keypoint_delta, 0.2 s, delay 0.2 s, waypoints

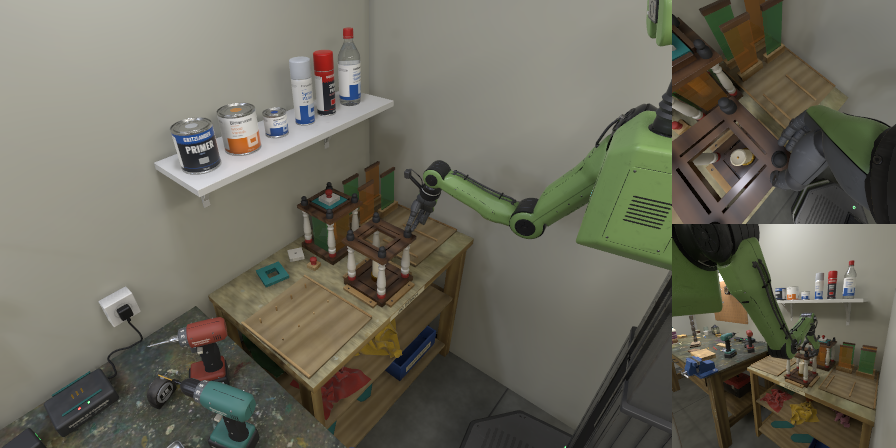R 204 825 1113, -46 82 -34, 32 51 79, 40, tips 15 19 124, 24 74 126, 6 75 126, -10 41 66. Base. Camera 1067, -3 58 81, 100 5 0

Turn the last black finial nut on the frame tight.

R467491500591536491528511508t500500500i500500500m500500500r500500500 B500500500
